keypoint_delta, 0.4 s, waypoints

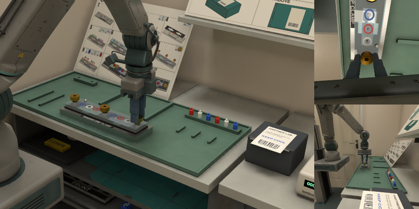R -29 553 1130, 0 100 1, 43 -1 90, 25. Camera 620, 2 42 91, 100 -4 0

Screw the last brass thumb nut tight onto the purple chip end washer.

R500500500499500538501500462
